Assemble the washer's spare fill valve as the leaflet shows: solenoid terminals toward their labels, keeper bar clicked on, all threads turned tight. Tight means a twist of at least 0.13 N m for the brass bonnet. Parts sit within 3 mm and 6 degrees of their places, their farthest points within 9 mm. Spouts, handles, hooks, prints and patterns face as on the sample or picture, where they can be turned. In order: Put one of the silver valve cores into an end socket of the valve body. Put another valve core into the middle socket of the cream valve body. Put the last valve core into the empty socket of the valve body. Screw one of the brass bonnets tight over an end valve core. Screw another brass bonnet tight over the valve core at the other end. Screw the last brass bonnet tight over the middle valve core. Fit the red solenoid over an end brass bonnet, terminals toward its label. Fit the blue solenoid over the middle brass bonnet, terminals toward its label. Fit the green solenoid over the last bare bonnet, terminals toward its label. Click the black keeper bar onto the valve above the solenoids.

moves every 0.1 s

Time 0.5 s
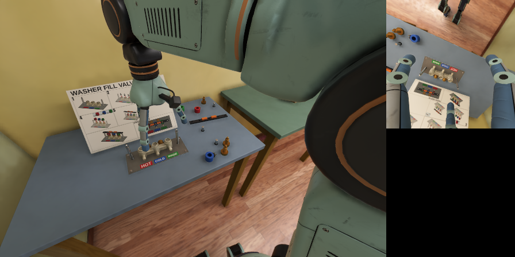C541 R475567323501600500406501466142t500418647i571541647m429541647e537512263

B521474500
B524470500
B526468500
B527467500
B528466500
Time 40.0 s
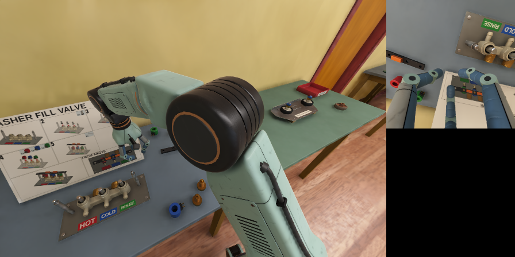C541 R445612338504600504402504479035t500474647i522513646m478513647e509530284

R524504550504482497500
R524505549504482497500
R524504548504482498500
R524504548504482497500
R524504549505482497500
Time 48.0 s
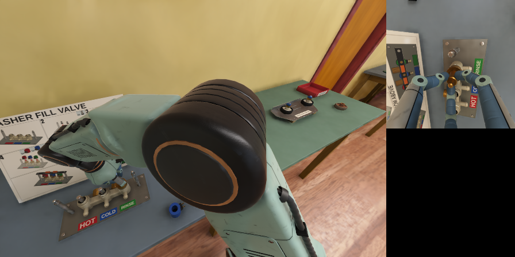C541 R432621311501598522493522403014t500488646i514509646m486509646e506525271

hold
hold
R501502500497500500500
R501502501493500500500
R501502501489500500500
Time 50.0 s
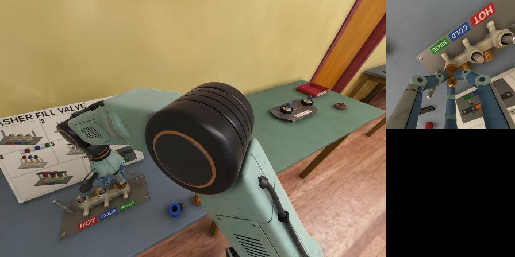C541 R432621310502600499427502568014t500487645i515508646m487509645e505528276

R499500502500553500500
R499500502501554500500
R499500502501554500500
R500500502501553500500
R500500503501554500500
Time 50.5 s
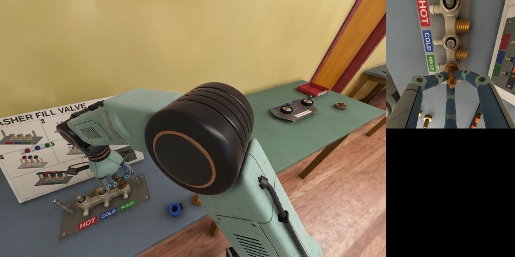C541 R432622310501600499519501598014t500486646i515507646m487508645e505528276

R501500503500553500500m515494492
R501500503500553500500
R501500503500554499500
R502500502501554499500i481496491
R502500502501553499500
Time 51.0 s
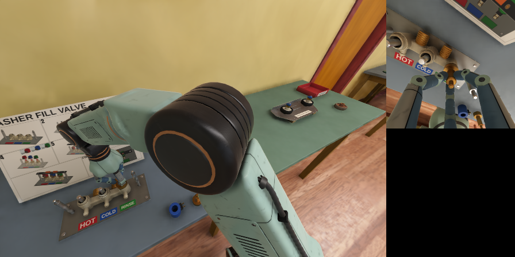C541 R432622310501600499593500536014t500486646i514507645m486507645e505528276

R502500502500553499500
R502500501500549499500
R502499501501531499500
hold
R502500501500502500500
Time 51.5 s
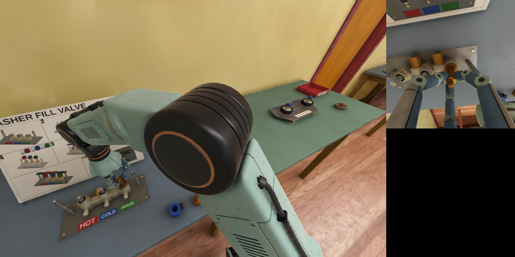C541 R432622310501600499598499479014t500486646i514507646m486506645e505528276

Rm516496493
hold
Rt500506498i487496494m512497495
R502499500t500502499i495499498m505499498
R502498500t500499500i501500500m499500500
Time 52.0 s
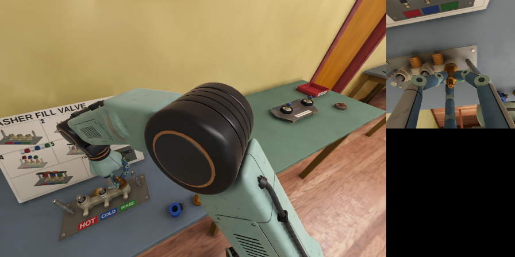C541 R432621310501600499598499479016t500485647i514507646m485507646e505528276

R502496501t500497500i503502500m497502500
R502494501500495500500t500496500i503502500m497502500
R501495500500476500500t500498499
R500498500500456500500i501501500
R500500500500447500500m501500500
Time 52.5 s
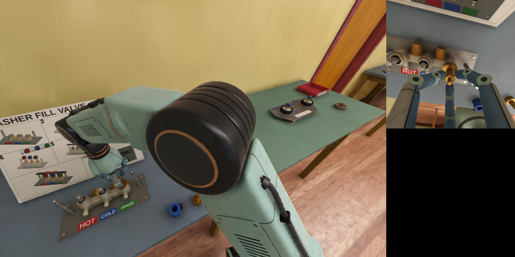C541 R432620311501600499597499524023t500481646i517509646m482508646e505528276

R500500500500446500500
R500500500500446500500
R500500500499445501500
R500500500499444501500
R500500500500445500500t500498500m499501500
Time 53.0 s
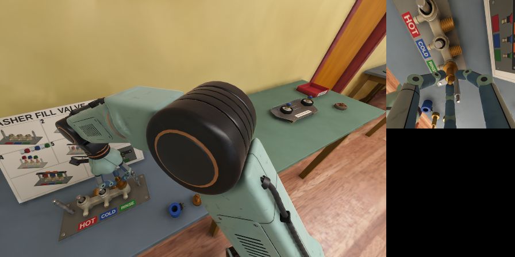C541 R432620310501600499529501596022t500481646i517509646m483508646e505528276

R500500500500445500500i501501500
R500500500500445500500m499502500
R500500500500445501500i501501501
R500500500499445501500i501501501
R500500500499445500500t500499501m499501501
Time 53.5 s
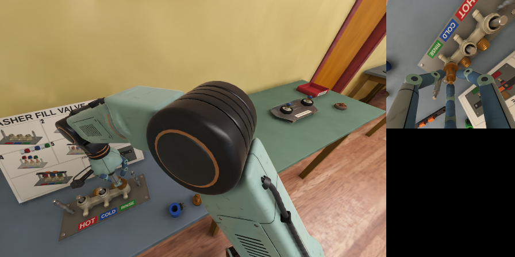C541 R432620310501600499432502574026t500479646i519511647m482510646e505528276

R500500500500445500500
R500500500500444500500
R500500500500445500500
R500500500500445501500
R500500500500445501500
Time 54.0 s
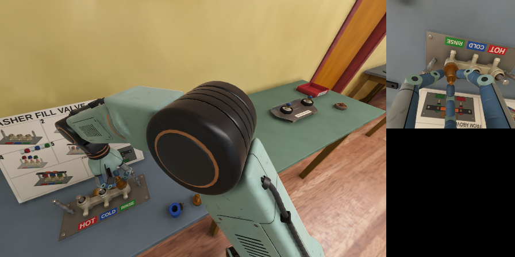C541 R432620310501600499402500478028t500478647i519511647m481511647e505528275

R500500500500445500500
R500500500500445500500
R500500500500445500500
R500500500500446500500
R500500500500446500500
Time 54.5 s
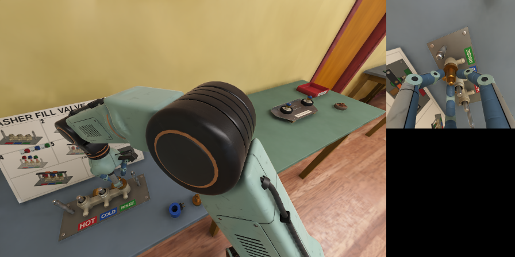C541 R432620310501600499469499405028t500478647i519511647m481511647e505528276

R500500500500445500500
R500500500500444500500
R500500500499445501500
R500500500499445501500
R500500500500448500500t500506500i495497500m505497500
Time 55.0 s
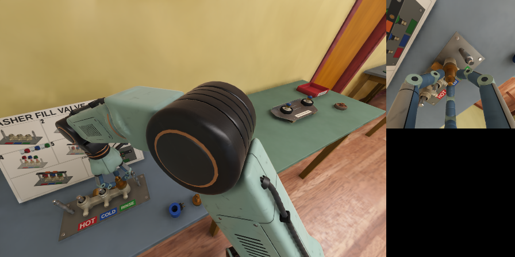C541 R432620310501600499566498425027t500478647i519511647m481511647e505528276

R500501500500468500500
Rt500506500i495497500m505497500
Rt500506500i495497500m506497500
R500501500500504500500t500501499i495497499m501500499
R500501500500523500500t500504498i497498498m505498497
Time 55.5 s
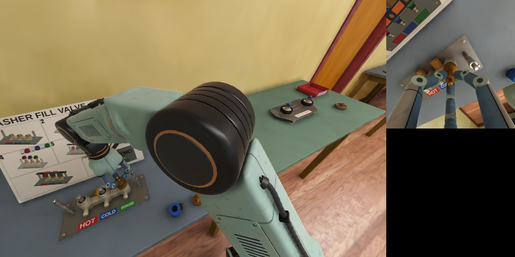C541 R432620310501600499574498433017t500483647i513507648m485509648e505528276

R500501500500544500500t500508496i491495495m510494494
R500500500501553500500t500513494i486493492m515490492
R500500500501555499500t500513494i484493491m516488491
R500500500500555499500m515488491
R500500501500555500500
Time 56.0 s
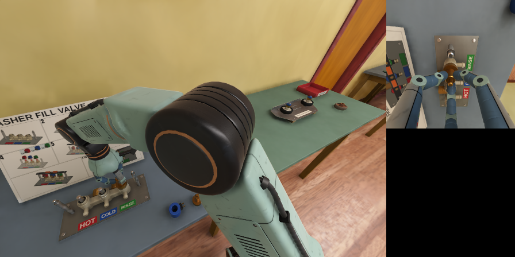C541 R432620310501600499484499401014t500485647i513506646m487510647e505528276

R500500501500555500500m514487491
R500500501500555500500i484493491
R500500501500555499500
R500500501500555499500
R500500501500555500500
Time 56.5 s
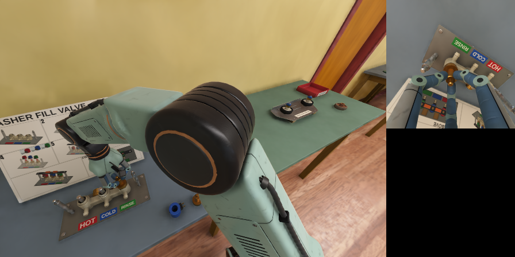C541 R432620310501600499407501464014t500485647i513507646m487510647e505528276

R500500501501555500500i483494491m513486491
R501500502500555499500
R501500502500554499500
R501500502500555500500
R501500502500556500500
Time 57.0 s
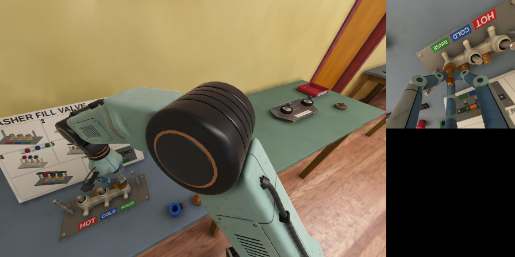C541 R432620310501600499421501561014t500485647i513507647m487509647e505528276

R501500502500556499500
R502500502500556499500
R502500501501555499500i483495491m512486491
R502500501501555499500
R502500501500555500500
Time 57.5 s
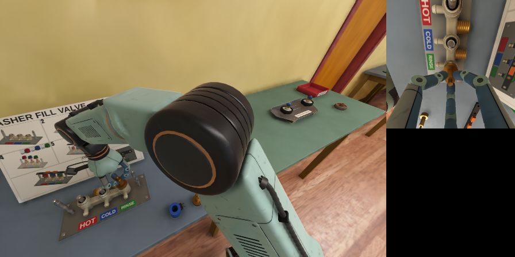C541 R432620310501600499513501599014t500485647i513507646m486508647e505528276

R502500501500555500500
R502500500500556499500
R502500500500556499500
R502500500500555499500
R502500500501554499500
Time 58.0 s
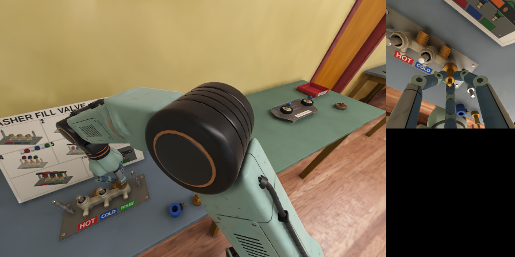C541 R432621311501600499593499538014t500484647i512507646m486508647e505528276

R501500499501555499500
R501500499500551500500
R501500499500532500500
R501500499500512500500
hold
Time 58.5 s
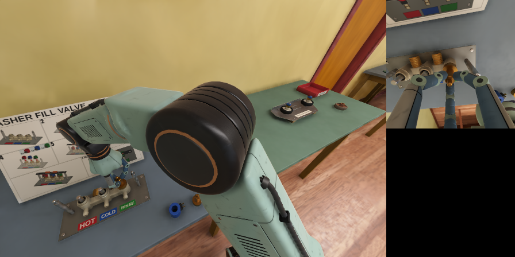C541 R432621311501600499598499479014t500484647i511507646m485507647e505528276

hold
R500499499t500510495i489496494m511490494
Rt500503498i496499498m504497498
R500498499t500499500i501501500m499500500
R500498499500496500500t500497500i503502500m497501500
R500499500500476500500t500496500i504502500m496502500
R500500500500456500500t500495500i506503500m496503500
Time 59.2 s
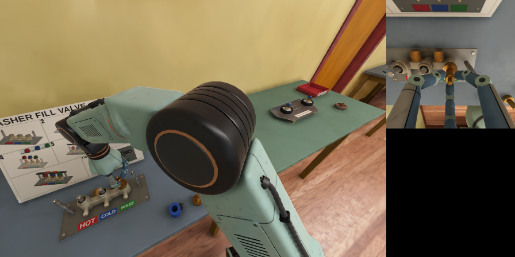C541 R432620311501600499600499503022t500480647i515509646m482509647e505528276

R500500500500447500500m498502499
R500500500500445500500t500499499i503501500
R500500500500445500500m500501500
R500500500499445501500
R500500500499446501500
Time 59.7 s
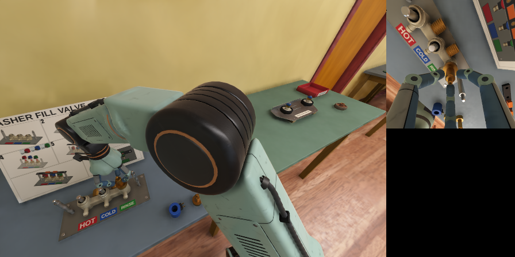C541 R432620310501600499548501588028t500478646i519511646m480511647e505528276

R500500500500445500500
R500500500500445500500
R500500500500445500500
R500500500500445501500
R500500500499445500500
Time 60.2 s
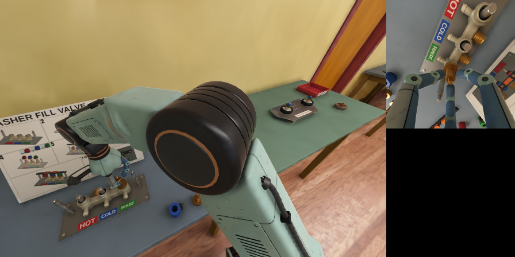C541 R432620310501600499449501586028t500478646i519511646m480511647e505528275

R500500500499445500500
R500500500500445500500
R500500500500445501500
R500500500500445501500
R500500501500444500500
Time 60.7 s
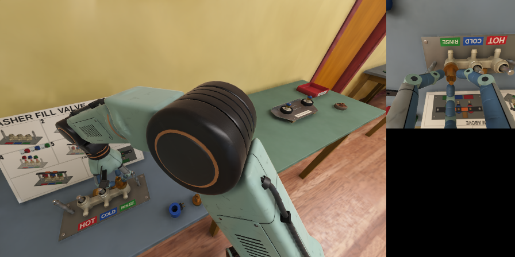C541 R432620311501600499400501500028t500478646i519511646m480511647e505528276

R500500500500445500500
R500500500500445500500
R500500500500446500500
R500500500500445500500
R500500500500445500500
